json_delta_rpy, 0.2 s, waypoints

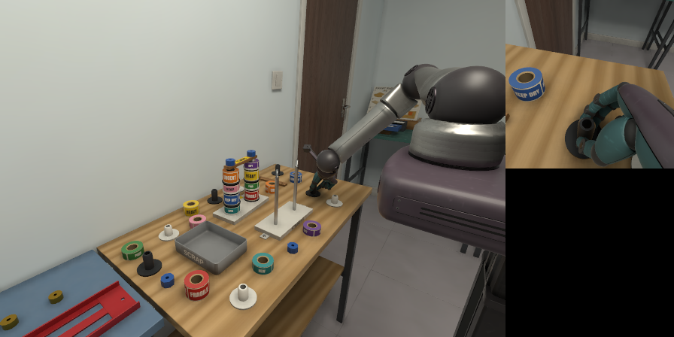R 477 -322 831, 50 -7 -86, -14 -99 0, 17, tips 15 30 124, 24 62 125, 6 63 125, -10 40 61, -21 40 55. Base. Camera 61 599 1283, 59 -73 -35, -78 -63 0

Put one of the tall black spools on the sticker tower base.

{"arm": {"position": {"x": -0.3, "y": 0.1, "z": 0.1}, "grip": 0.02, "thumb": {"thumb_x": 1.0, "thumb_y": 11.7, "thumb_z": -3.3}, "index": {"index_x": -1.1, "index_y": -6.1, "index_z": -1.8}, "middle": {"middle_x": 0.3, "middle_y": -4.9, "middle_z": -1.7}, "ring": {"ring_x": 0.0, "ring_y": 1.0, "ring_z": -3.0}, "little": {"little_x": 0.0, "little_y": 0.0, "little_z": -2.0}}}
